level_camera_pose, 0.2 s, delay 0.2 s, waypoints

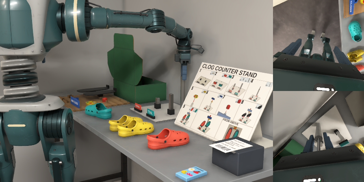R 231 325 1857, -1 100 0, 3 0 -100, 31. L -484 217 1709, 0 100 0, 100 0 -1, 110. Base. Camera 1294, 0 21 98, 100 1 0
R558581714499600500503500400031 L379554677500600500600500499110 B500500500

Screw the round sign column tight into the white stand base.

R558581714499600500514500401020
